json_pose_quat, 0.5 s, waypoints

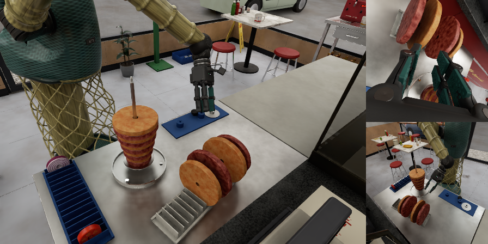R 874 -162 261, 36 -50 -79, -22 -87 45, 32. Camera 1090 -872 744, -31 73 -60, 90 42 5
{"arm": {"position": [0.874, -0.162, 0.261], "rotation": [0.250, 0.944, -0.062, 0.206], "gripper": 0.032}}

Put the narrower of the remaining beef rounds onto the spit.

{"arm": {"position": [0.944, -0.172, 0.237], "rotation": [0.054, 0.969, -0.136, 0.200]}}
